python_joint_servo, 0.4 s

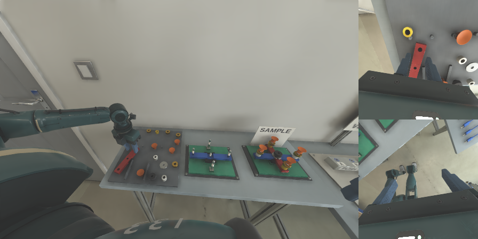R joints 108 71 -83 126 -70 105 -121, 331 -279 258, 0 0 -100, 0 -100 0, 110. L joints 65 85 -81 116 81 -77 36, 350 400 43, 0 0 -100, 7 -100 0, 36. Torso joints 414. Base. Camera 108 36 506, 72 33 -61, 42 -91 0
right.servo_j([1.890, 1.232, -1.452, 2.201, -1.229, 1.841, -2.118])
right.gripper.move(0.110)
left.servo_j([1.141, 1.490, -1.418, 2.027, 1.418, -1.337, 0.620])
left.gripper.move(0.036)
torso.move(0.414)
base.move(0.000, 0.000, 0.000)

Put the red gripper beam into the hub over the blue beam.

left.servo_j([1.114, 1.469, -1.435, 2.013, 1.386, -1.309, 0.633])
